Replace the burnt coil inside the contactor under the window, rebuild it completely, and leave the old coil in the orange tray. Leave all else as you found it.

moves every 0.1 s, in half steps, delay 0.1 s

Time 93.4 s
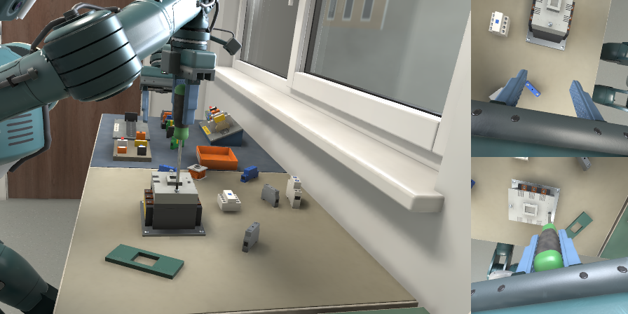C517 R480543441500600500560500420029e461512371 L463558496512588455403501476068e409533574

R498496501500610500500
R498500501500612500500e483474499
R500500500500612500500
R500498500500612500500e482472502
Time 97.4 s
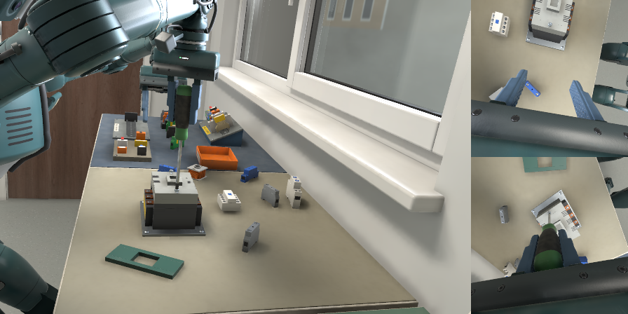C517 R480544441500600500400500500029e458506371 L463558496512588455403501476068e409533574

R498506501500384500500
R500504500500384500500e504508500
R500504500500384500500e502504499
R500504500500386500500e499500498
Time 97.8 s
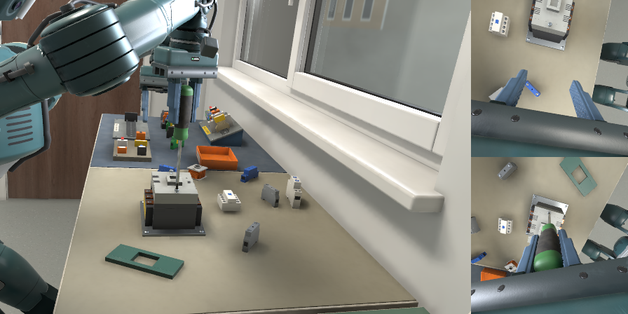C517 R479544441500600500435500424029e460510371 L463558496512588455403501476068e409533574

R500504500500386500500e499500498
R500504500500384500500e499500498
R500504500500384500500e501502497
R500504500500394500500
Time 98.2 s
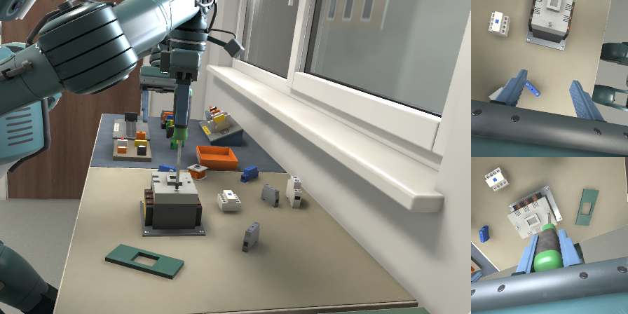C517 R479544441500600500516500401029e460510371 L463558496512588455403501476068e409533574

R500496500501432502500
R501488502501484502500e498494504
R501488502500544500500e490482499
R498494501500590500500e487478499
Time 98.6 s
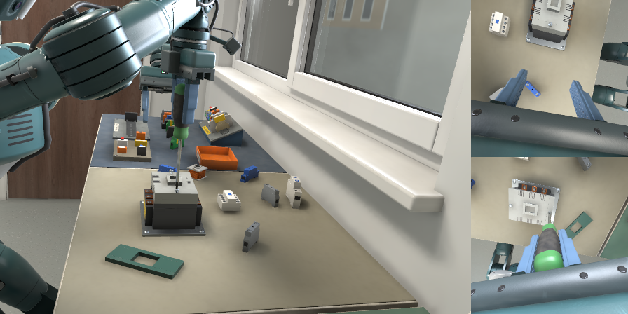C517 R480543441499600500560500420029e460511371 L463558496512588455403501476068e409533574

R498500501500608500500
R500500500500612500500e485476498
R500500500500612500500
R498500501500612500500e484474501
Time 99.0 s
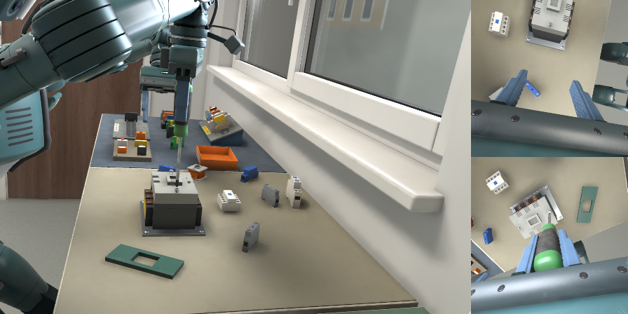C517 R480543441500600500488500401029e457506371 L463558496512588455403501476068e409533574

R501500502500614500500
R501498502501614502500e482474502
R501500502501612502500
R500498500500612500500e480472506
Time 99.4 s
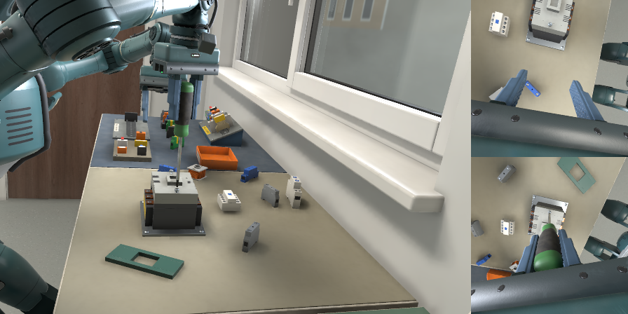C517 R480543441500600500417500445029e454501371 L463558496512588455403501476068e409533574

R502500499498614501500
R502500499498614501500
R502500499500612500500
R500498500500612500500e480476506
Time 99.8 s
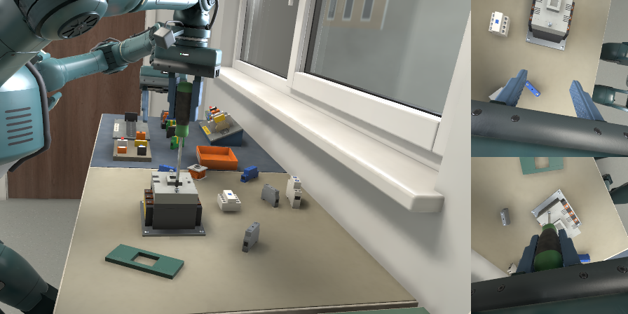C517 R480543441500600499404500528029e450495372 L463558496512588455403501476068e409533574

R500500500501614502500
R502500499500614500500e473472510
R501500497500612500500e481480507
R499498498500612500500e492492503
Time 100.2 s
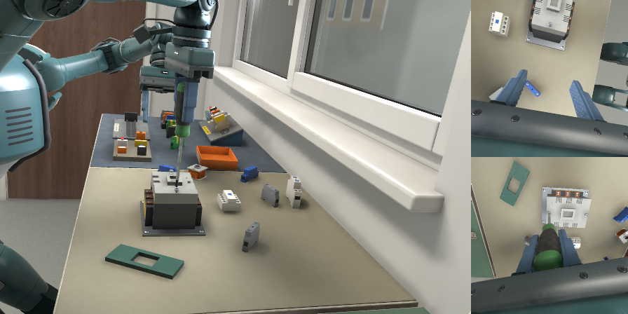C517 R480543441500600500459500591029e445490374 L463558496512588455403501476068e409533574

R502500499500614500500e497498499
R500500500500614500500
R499498498501612502500e499500498
R499498498501604502500e502504496
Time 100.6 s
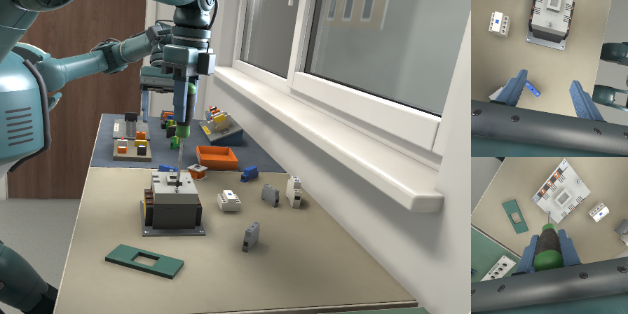C517 R480543441500600500543500590029e443488375 L463558496512588455403501476068e409533574

R501500497500566500500
R500500500
hold
R500500500500500500500
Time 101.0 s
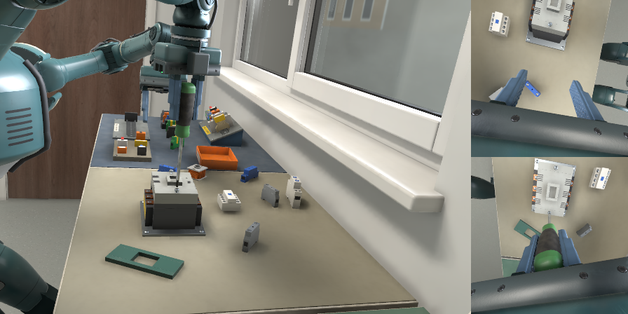C517 R480543440500600500581500558029e443488374 L463558496512588455403501476068e409533574

hold
R500500500
R500508500
R501516497500492500500
R502512499500452500500
